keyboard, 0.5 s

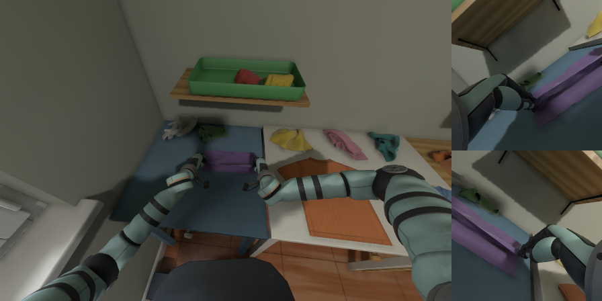R 133 564 386, -13 86 49, 15 -47 87, 0, tips 12 48 100, 18 37 103, 4 43 105. L -93 563 405, 23 86 45, -4 47 -88, 0, tips 12 -38 105, 20 -42 106, 4 -39 106. Base. Head -3 41. Camera 1346, 1 76 65, 100 -1 0

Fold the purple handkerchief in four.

R> d2 f17 s11 L> d2 f18 s13
